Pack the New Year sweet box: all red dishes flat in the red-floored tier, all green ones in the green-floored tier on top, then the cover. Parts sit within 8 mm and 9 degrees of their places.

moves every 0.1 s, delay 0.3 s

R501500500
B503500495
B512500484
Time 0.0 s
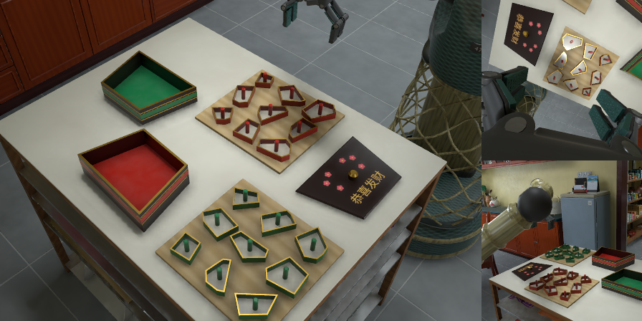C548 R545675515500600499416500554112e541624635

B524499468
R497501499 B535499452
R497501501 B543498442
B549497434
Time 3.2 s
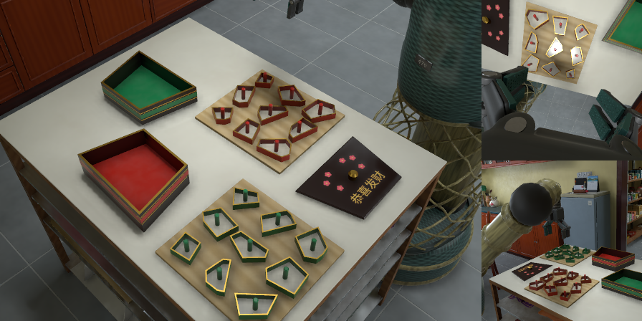C548 R528681548499600500426499567112e540619667

R501508500
hold
hold
hold
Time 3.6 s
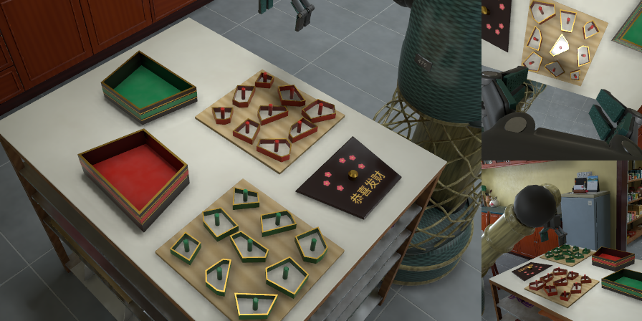C548 R530688547500600500425500566112e537621666

R495500510500502500460
R489500521500506500460
R484500531500516500460
R481502535500526500460e508522533
R483512532500532501460e500534531
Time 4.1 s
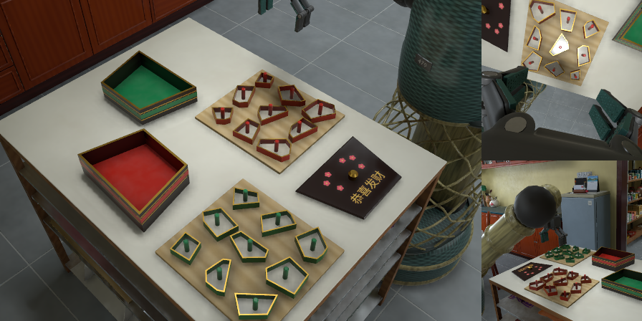C548 R529688550500600500426500567108e539624671

R486524527501534501467e497533525
R490533519501534500500e499522517
R494536512501534500500e500514511
R497538508501535501500e499511507
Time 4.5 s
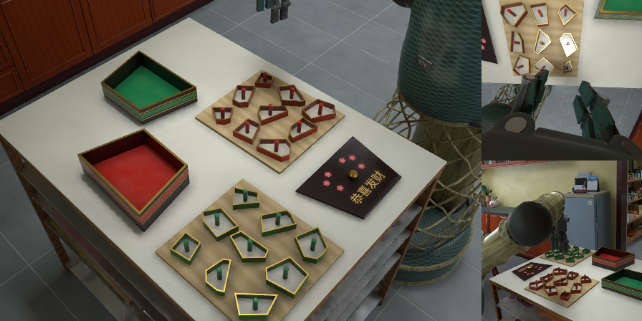C548 R522692564500600499458501591037e540636684

R497539507500535501500e499509505
R497540505500534501500e497508503
R498540504500534500500e496507500
R499540502500535500500e495506498
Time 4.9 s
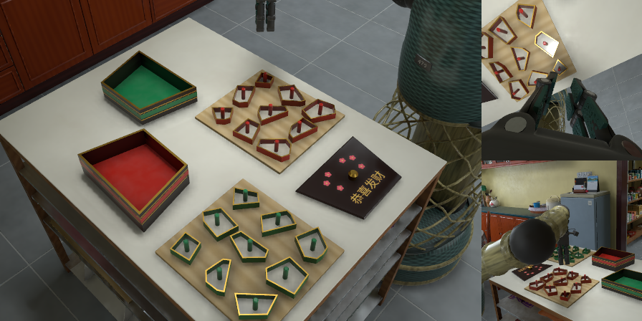C548 R519708569500600500508500600028e539641687

R500539501500533501500e494505496
R501537501500527501500e493505495
R501534501500520500500e493505495
R500526500500512500500e494505496
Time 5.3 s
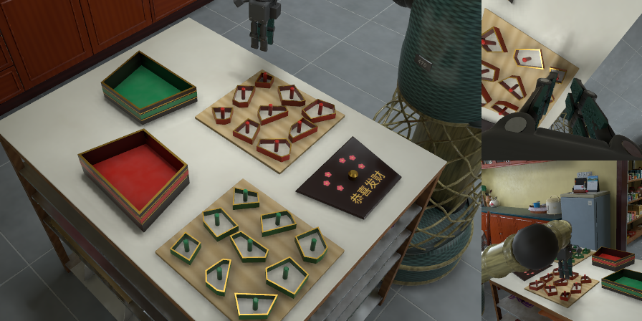C548 R518726571500600500556500583028e537644686

R500518500
R501508500
R501502500
hold
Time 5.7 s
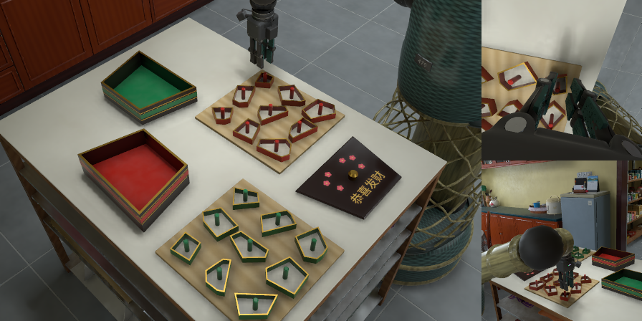C548 R518738571500600500575500566028e535645684

hold
hold
R500508499500501500500
R500517498
R500519498
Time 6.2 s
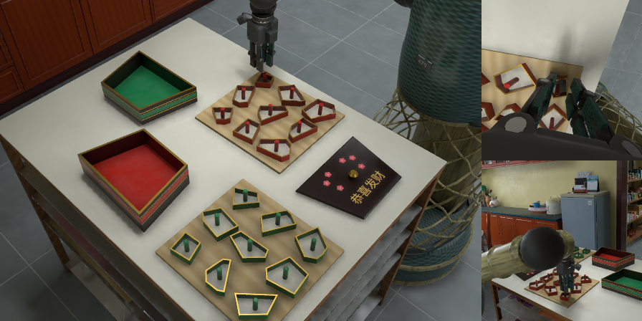C548 R518741571500600500575500566028e534646684

R501515499
R501508499
hold
hold
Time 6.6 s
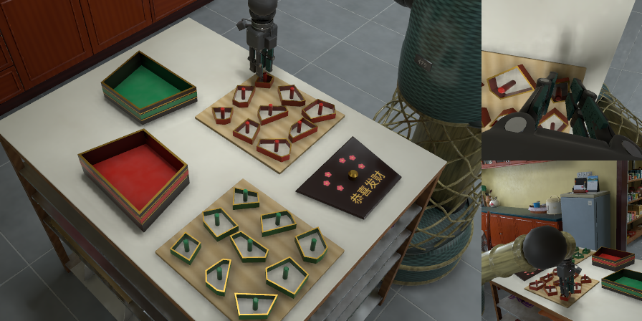C548 R517747571500600500576499565028e532646681

R501499500500500500472
hold
hold
R500500500
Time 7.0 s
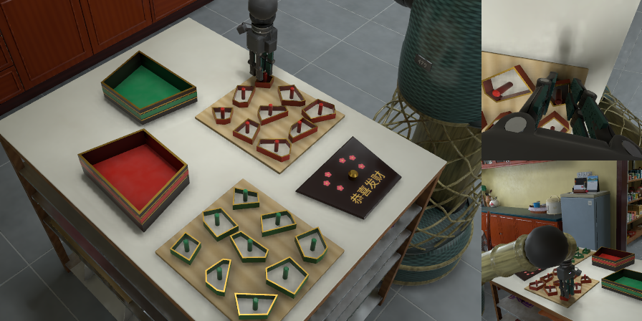C548 R517748570500600500576500565028e532646681

hold
hold
hold
R500489499e502500503
